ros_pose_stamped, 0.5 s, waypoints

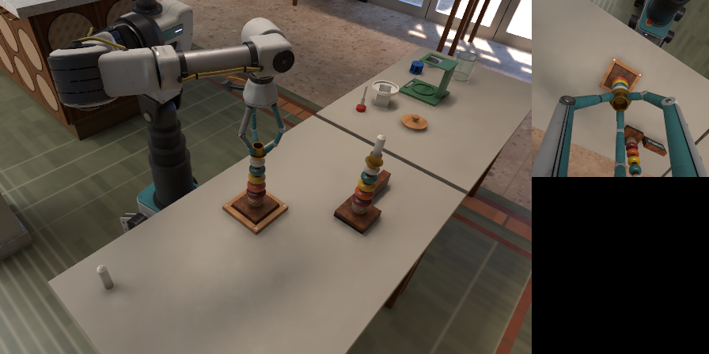R 496 -126 244, 0 0 -100, 18 98 0, 27, tips 0 -20 199, 17 10 199, -17 10 199. Base. Camera 912 -789 864, -37 63 -68, 84 54 5
pose: {position: {x: 0.4960, y: -0.1264, z: 0.2435}, orientation: {x: -0.091, y: -0.996, z: -0.001, w: 0.002}}
gripper: {position: 0.0270}
thumb: {thumb_x: 0.0000, thumb_y: -0.0202, thumb_z: 0.1990}
index: {index_x: 0.0171, index_y: 0.0103, index_z: 0.1993}
middle: {middle_x: -0.0171, middle_y: 0.0097, middle_z: 0.1995}
base: {forward: 0.0000, left: 0.0000, turn_left: 0.000}

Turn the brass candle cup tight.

pose: {position: {x: 0.4960, y: -0.1268, z: 0.2439}, orientation: {x: 0.398, y: -0.917, z: 0.000, w: -0.001}}
gripper: {position: 0.0367}
thumb: {thumb_x: 0.0000, thumb_y: -0.0259, thumb_z: 0.1992}
index: {index_x: 0.0225, index_y: 0.0123, index_z: 0.1996}
middle: {middle_x: -0.0216, middle_y: 0.0124, middle_z: 0.1997}
